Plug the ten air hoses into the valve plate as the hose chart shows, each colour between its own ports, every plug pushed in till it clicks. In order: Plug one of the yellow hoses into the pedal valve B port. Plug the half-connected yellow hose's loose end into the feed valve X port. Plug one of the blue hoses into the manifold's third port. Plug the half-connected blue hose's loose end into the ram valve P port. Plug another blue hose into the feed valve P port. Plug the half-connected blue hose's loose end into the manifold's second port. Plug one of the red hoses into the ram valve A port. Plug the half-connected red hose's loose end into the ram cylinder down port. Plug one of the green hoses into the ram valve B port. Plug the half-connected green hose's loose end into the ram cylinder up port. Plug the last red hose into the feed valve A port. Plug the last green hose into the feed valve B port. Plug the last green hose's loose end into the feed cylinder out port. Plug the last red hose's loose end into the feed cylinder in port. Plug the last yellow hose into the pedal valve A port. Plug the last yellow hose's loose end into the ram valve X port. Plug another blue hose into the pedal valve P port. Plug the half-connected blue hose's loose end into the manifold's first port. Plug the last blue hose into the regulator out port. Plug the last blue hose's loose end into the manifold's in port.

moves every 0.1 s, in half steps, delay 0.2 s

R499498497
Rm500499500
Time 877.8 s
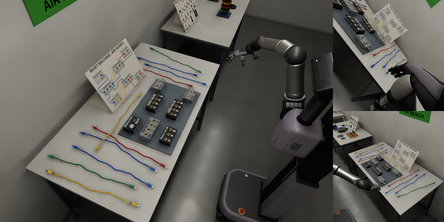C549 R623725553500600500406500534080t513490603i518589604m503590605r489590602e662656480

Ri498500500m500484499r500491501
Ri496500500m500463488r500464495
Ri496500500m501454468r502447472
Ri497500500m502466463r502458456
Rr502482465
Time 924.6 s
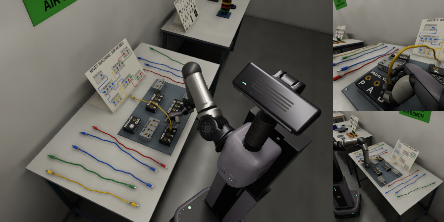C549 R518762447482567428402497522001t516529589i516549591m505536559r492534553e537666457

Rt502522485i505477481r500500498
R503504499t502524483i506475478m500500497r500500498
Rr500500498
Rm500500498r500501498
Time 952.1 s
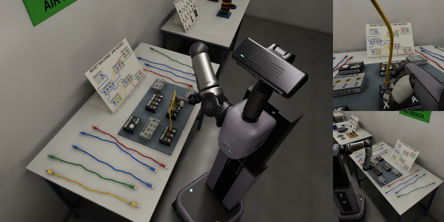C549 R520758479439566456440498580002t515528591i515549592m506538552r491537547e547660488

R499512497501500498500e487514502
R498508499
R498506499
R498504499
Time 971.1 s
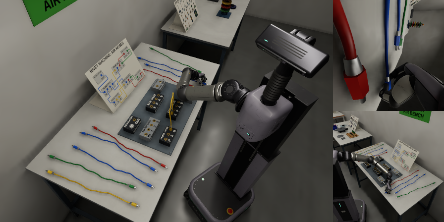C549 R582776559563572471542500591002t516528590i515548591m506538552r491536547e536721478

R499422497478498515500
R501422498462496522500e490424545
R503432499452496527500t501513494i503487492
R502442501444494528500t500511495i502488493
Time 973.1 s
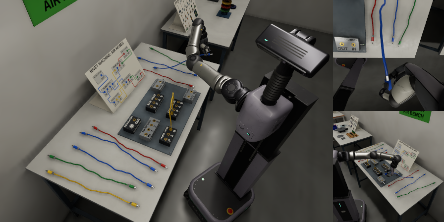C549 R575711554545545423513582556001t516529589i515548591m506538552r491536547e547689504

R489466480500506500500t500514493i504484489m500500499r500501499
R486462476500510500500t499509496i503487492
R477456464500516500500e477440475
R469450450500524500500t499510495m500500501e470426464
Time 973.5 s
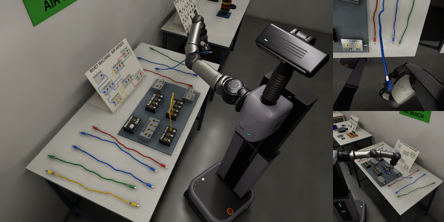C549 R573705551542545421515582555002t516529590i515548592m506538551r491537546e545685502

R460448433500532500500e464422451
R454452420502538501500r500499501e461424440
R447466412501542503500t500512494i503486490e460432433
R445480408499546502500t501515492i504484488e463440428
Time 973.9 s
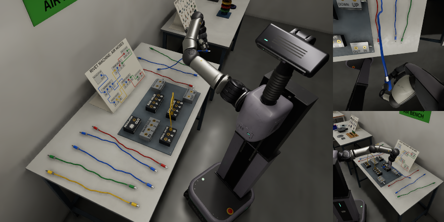C549 R566697540526546415525582552002t515528590i515548592m506538552r491536546e539673495

R448490426499550502500t501517491i504482486e481442445
R458496457500558500500t502520488i505480483e504442472
R466500487500560500500t502522486i505478481e524444495
R472502504500558500500t502520489i505480484e532452509
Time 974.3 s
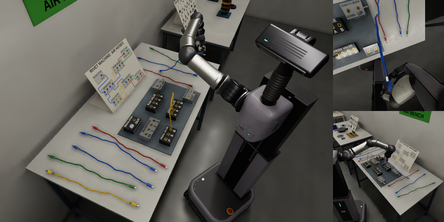C549 R557695529503546411537582544002t515528590i516548591m506538552r491536547e535662485

R476502509500548500500t502522486i505478481e528464512
R478502506502538501500t502524484i506477479e519476507
R485500503502526501500i506477478e513486505
R491500499t502522486i506478480
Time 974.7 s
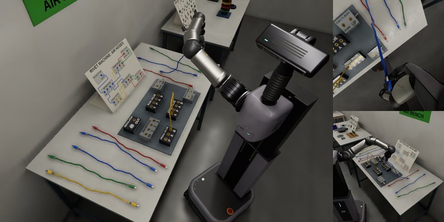C549 R552696530475546415548582530002t515529590i515548591m506538552r491536547e539655486

R496498500500506500500t501518490i505481485m500500499r500501499
Rt500514493i504484488m500500498
Rt499510495i503487491m500500499
hold
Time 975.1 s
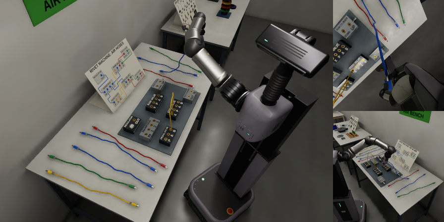C549 R551696531472546416550582528002t515529590i515548592m506538551r491537546e540655487

Rm500500501
hold
hold
hold
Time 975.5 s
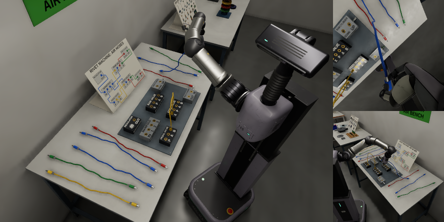C549 R550696531472546416550582528002t514528590i515548592m506538552r491537546e540655487

B503502500
B512507500
B524514500
B535521500
R495496485 B544527500
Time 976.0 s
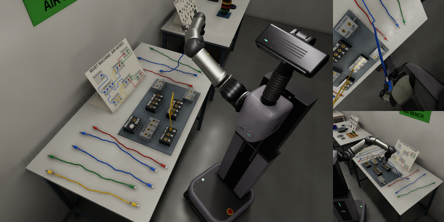C549 R550696529472545416549582528002t514528590i515548592m506538552r491537546e538655481

B551532500
B555534501
B555534501
B553532500
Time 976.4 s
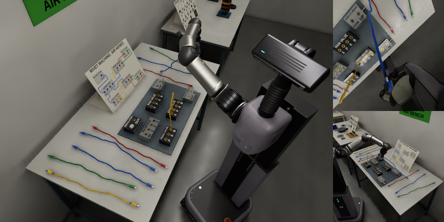C549 R541696507472546416550582528002t514528590i515548592m506538552r491537546e529655460

B549530500
B542525500
B532520500
B520513500
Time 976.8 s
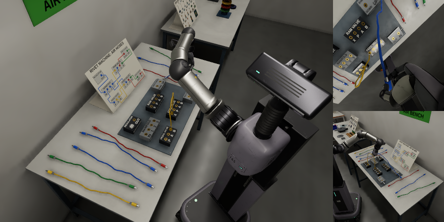C549 R530696483472546416550582528002t514528590i515548592m506538552r491537546e519655438

B509506500
hold
hold
hold
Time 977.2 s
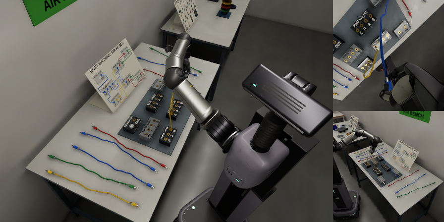C549 R527696475472546416550582528002t514528590i515548592m506538552r491537546e517655432

hold
hold
Rt501510496r500499501
hold
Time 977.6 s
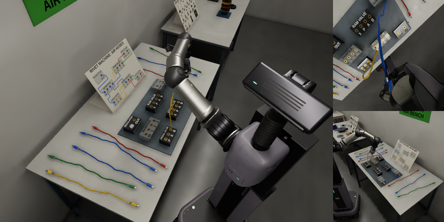C549 R527696476472546416550582528002t514528590i515548592m506538552r491537546e517655432

hold
hold
hold
hold
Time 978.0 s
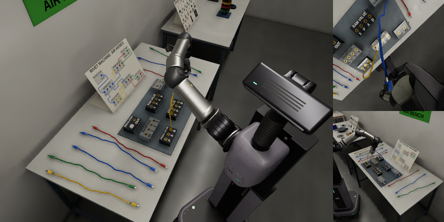C549 R527696476472546416550582528003t514528590i515548591m506538552r491536547e517655432

hold
hold
hold
hold
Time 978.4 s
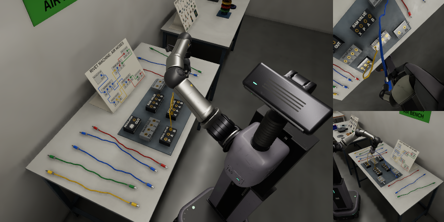C549 R527696476472546416550582528003t515528590i515548591m506538552r491536547e517655432

R493500500502512501500e505494503
R481502505502526501500e512486503
R466506510502542501500e520476505
R453508510502550501500t501512495i503486490m500500501e522472499
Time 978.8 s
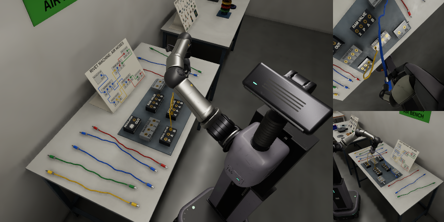C549 R525696477465546419552582524003t515528590i515548591m506538552r491536547e518654432

R436510483502550501500t502515493i504484488e510458471
R424512451502546501500t502518491i504482485e495452441
R416516418500540500500t502520489i505480483e480452415
R415522404501536498500t503522486i506479480e482454404
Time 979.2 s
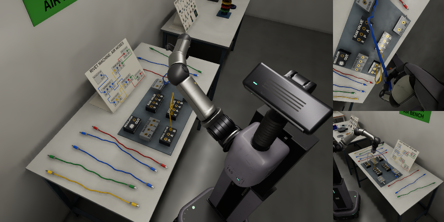C549 R516698476446546430555582511002t515528590i515548591m506538553r491536547e520647428

R417532401505532499500t503524485i506477478e480464398
R424540407512528500500
R439546423528522500500
R455546439545518498500
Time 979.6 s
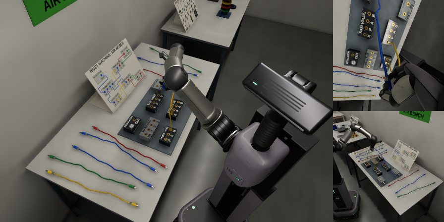C549 R501703461433548443557582502002t515529590i515548591m506538553r491536547e516641412

R470546457558512496500
R480544470565510496500
R488544481568506495500e478544374
R493544489569506494500
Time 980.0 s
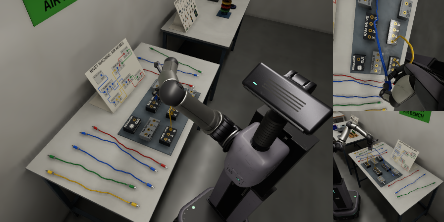C549 R494712453429563468559577524002t515529590i515548591m506538553r491536547e512642391

R497544494569504494500
R500544496570504492500t502521487i506478480
R503544499570504492500t502523485i506477477
R504544500570506492500e502596397
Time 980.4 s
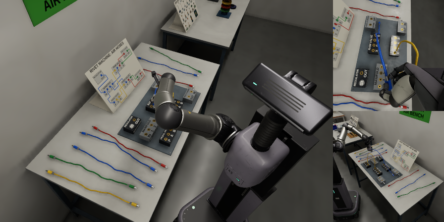C549 R493719453431572494562563547002t515529590i515548591m506538553r491536547e510651371

R504544500571508490500t502522487i506478479
R506548501569508489500t501518490i505480483m500500499r500501499
R506550501569510489500t501513494i503484488m500500498
R507554504566512490500t501509497i503487492r500501499
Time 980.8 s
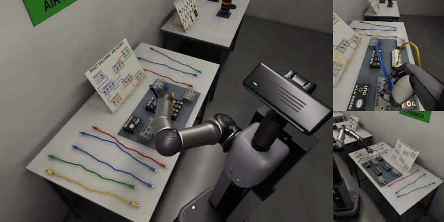C549 R493727454436572525567537565001t514529589i516548591m506538553r491536547e511668354

R506552506558512492500
R506552506548512493500t502511495m500500501e518580473
R505552507540510495500e516584484
R506566510529510498500e520610493
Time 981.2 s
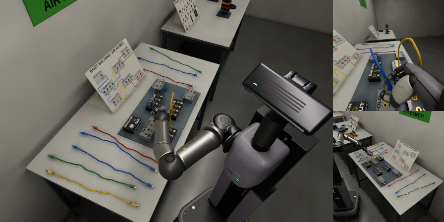C549 R495737457443561555573507568003t513527591i516547591m506538552r491537546e515686346

R507578516518512501500
R511578518508512502500i502489492r500499501
R511566518
R507542511
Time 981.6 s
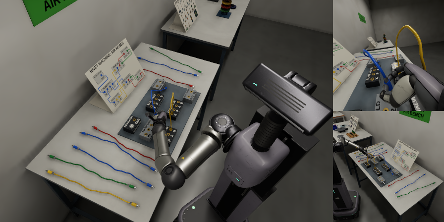C549 R495748459447555564577500564003t514527591i516547591m506538552r491537546e518705345

R507520504500502500500
hold
hold
hold
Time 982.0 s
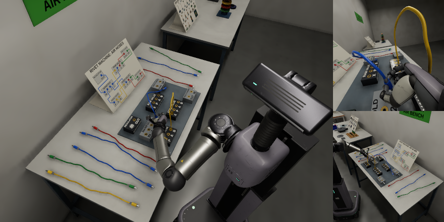C549 R496753461448555565578500563003t513527591i518547590m506538552r491536547e519710347

R500498500t503512494i500489493
R497502505499500506500
R489510515498500515500
R484520523496500523500e462480533
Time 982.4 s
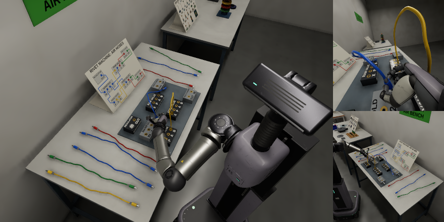C549 R496753461447554565578500563002t513527591i518547590m506538552r491536547e518710347

R481524528496500528500e467494536
R484520523496500523500t504512493e480508530
Re494512515
R498502503499500506500
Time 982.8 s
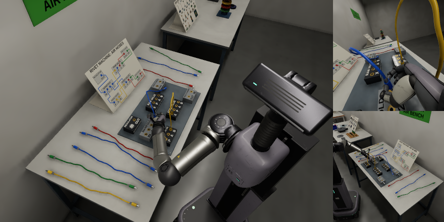C549 R493757465440548564577513562002t514527590i518547590m506538552r491536547e513708353

hold
hold
hold
hold
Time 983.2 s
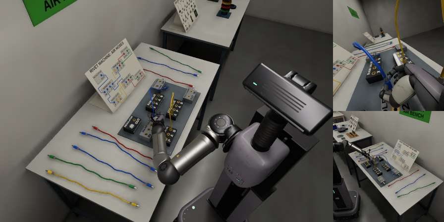C549 R493757466439547564577515562003t515527590i518547590m506538552r491536547e513709353

hold
hold
hold
hold
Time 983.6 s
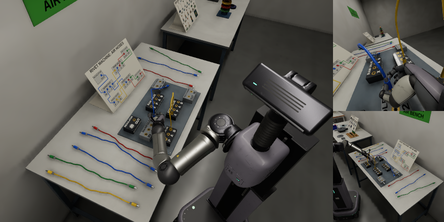C549 R493757466439547564577515562003t515527590i518547590m506538552r491536547e513709353

hold
Rt503513494i500490494
hold
hold
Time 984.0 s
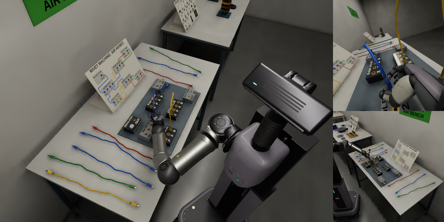C549 R493757466439547564577515562003t515527590i517547590m506538552r491536547e513709353

hold
hold
hold
hold
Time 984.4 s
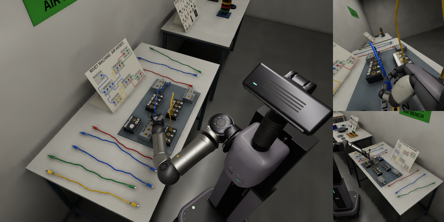C549 R493757466439547564577515562003t516527590i516547590m506538552r491536547e513709353

hold
hold
hold
hold
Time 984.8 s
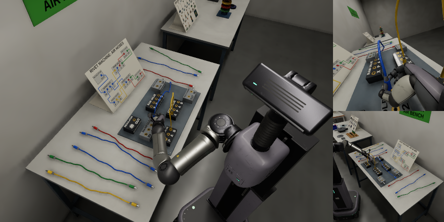C549 R493757466439547564577515562003t517527590i516547591m506538552r491536547e513709353

hold
hold
hold
R504500500503500499500
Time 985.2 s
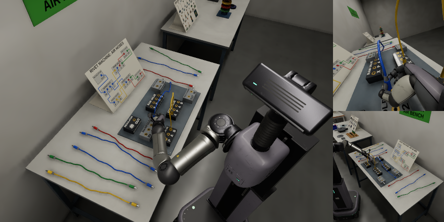C549 R493757466439547564577515562003t517527590i516547591m506538552r491536547e513709353

R506500501504500498500
R506506501
R503508499
R501512498
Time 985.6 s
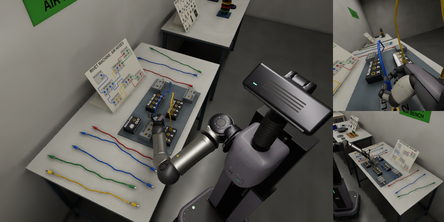C549 R493758466440547565577513562003t517527590i516547591m506538552r491536547e513709354

R499510497
R500508496e484478512
R500504496
R500504496
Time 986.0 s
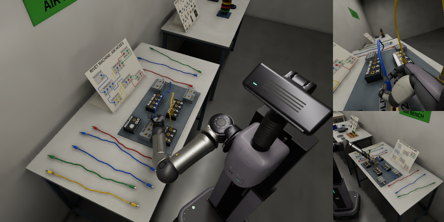C549 R493760466440547565577513562003t517527590i516547591m506538552r491536547e511708355

hold
R503504499
R504504500
hold
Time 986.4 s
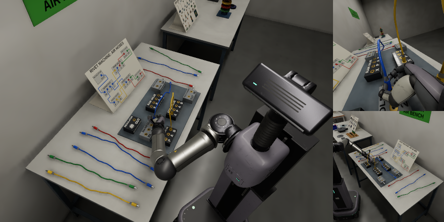C549 R493761465440547565577513562003t517527590i516547591m506538552r491536547e510705356

R503502499
hold
hold
Rt500515491i502488492
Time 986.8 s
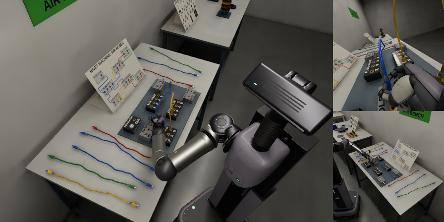C549 R493761465440547565577513562003t517527590i516547591m506538552r491536547e510706356

Rt500518489i503485490
Rt500520487i503483488
Rt501522486i504481486
Rt501523484i505479483
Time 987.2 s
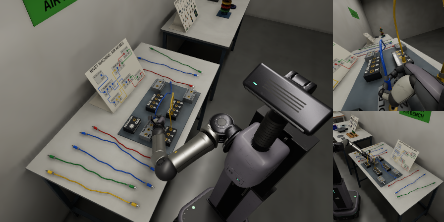C549 R493761466440547565577513562002t517528589i516547591m506538552r491536547e510706356

Rt501524483i505478482
hold
Rt501523484
hold
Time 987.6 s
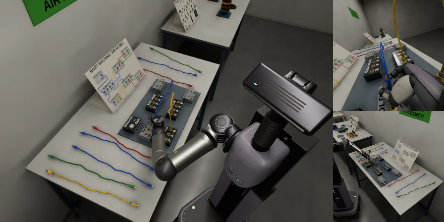C549 R493761465440547565577513562001t517529589i516548591m506538552r491536547e510706356

hold
R501492498
R503486499
R503478499t501522485i505478482
R503476499t500518488i504481486r500501499
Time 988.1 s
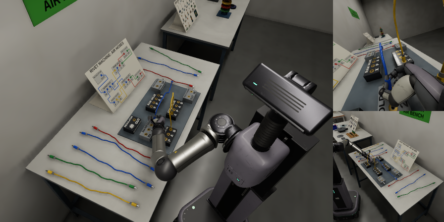C549 R493761465440547564577513562001t517529589i516548591m506538552r491536547e510706355

R503480499t499514492i503484490m500500499
Rt498510495i502488493r500501499
Rt499510495
Rm500500501
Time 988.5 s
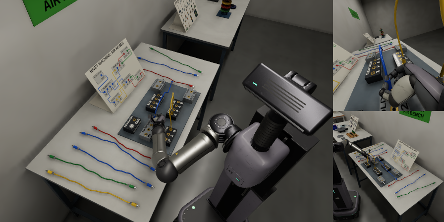C549 R493758465440547565577513562002t516528589i516548592m506538551r491537546e512707354

hold
hold
Rr500499501
hold
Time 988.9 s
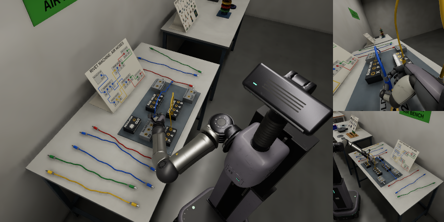C549 R493758465440547565577513562002t514528589i517547592m506538552r491537546e512707354

hold
hold
hold
hold
